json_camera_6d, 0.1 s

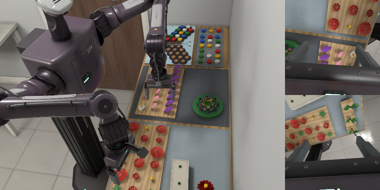R -58 233 907, 11 67 73, -40 70 -59, 110. L 86 12 1296, 9 76 64, -99 -2 17, 110. Base. Camera 1191, -11 -67 -73
{"right": {"position": [-0.058, 0.233, 0.907], "rotation": [0.909, 0.231, -0.347, -0.402, 0.703, -0.586], "gripper": 0.110}, "left": {"position": [0.086, 0.012, 1.296], "rotation": [-0.143, 0.645, -0.751, -0.986, -0.024, 0.167], "gripper": 0.110}, "base": [0.000, 0.000, 0.000]}

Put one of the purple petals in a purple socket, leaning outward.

{"right": {"position": [-0.058, 0.233, 0.907], "rotation": [0.909, 0.230, -0.347, -0.402, 0.703, -0.587], "gripper": 0.110}, "left": {"position": [0.090, 0.012, 1.312], "rotation": [0.137, 0.638, -0.758, -0.986, 0.164, -0.040], "gripper": 0.110}, "base": [0.000, 0.000, 0.000]}
